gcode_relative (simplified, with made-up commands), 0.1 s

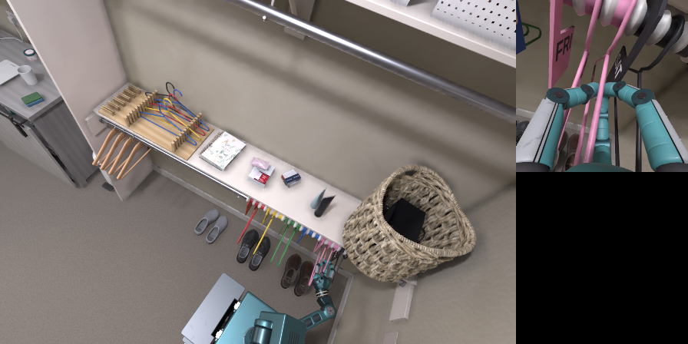R 208 566 828, -12 98 -16, 98 9 -17, 5, tips 0 -11 152, 8 5 152, -11 6 153. Base. Camera -50 -101 2320, -20 52 -83, 83 54 14

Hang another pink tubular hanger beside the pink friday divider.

G91 G1 X0.4 Y-0.6 Z-3.4 A0.0 B0.0 C0.0 S2.2
M100 (thumb) 0.0 2.3 -0.5
M100 (index) 1.5 0.7 -0.2
